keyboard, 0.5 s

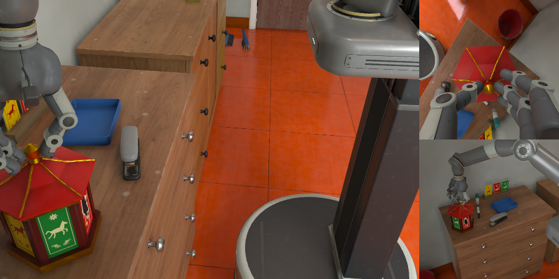R -280 404 529, -10 99 -5, -89 -11 -44, 20, tips 0 -23 176, 30 30 178, 0 20 180, -30 30 178. Base. Camera 610, 0 59 81, 100 -1 0

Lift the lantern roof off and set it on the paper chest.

> r27 w3 x16 thumb 0 3 0
